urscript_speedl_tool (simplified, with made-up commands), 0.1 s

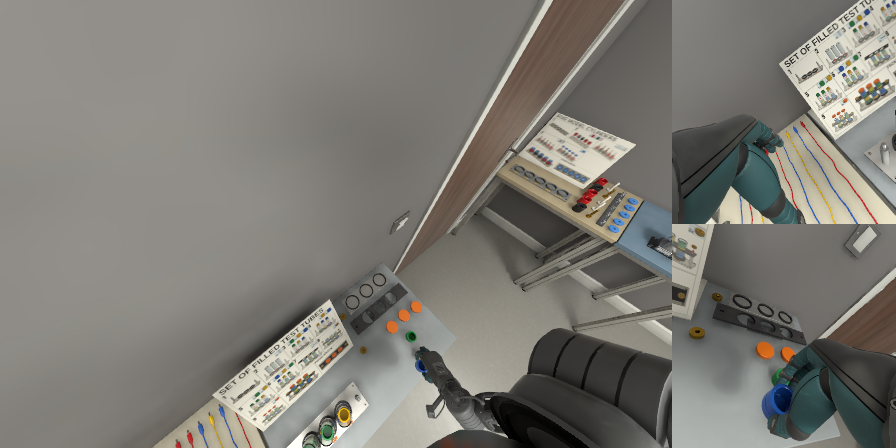R 308 947 27, 1 100 0, -13 0 99, 33, tips 15 22 124, 24 70 126, 6 70 125, -10 41 57. L -247 814 -354, 0 100 0, 59 0 -81, 96, tips 15 12 123, 21 -106 124, 4 -106 125, -13 -107 122. Base. Camera 1057, 0 83 56, 100 0 0

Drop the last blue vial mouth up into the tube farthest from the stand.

right: speedl(in_tool([0.214, -0.066, -0.085, 0.00, -0.05, -0.62]), a=5)
right: rq_move(206)
right: set_thumb([0.000, 0.000, 0.000])
right: set_index([0.000, 0.000, 0.000])
right: set_middle([0.000, 0.000, 0.000])
right: set_ring([0.000, 0.000, 0.000])
left: speedl(in_tool([0.000, 0.000, 0.000, 0.00, 0.00, 0.00]), a=5)
left: rq_move(0)
left: set_thumb([0.000, 0.000, 0.000])
left: set_index([0.000, 0.000, 0.000])
left: set_middle([0.000, 0.000, 0.000])
left: set_ring([0.000, 0.000, 0.000])
set_base([0.000, 0.000, 0.00])
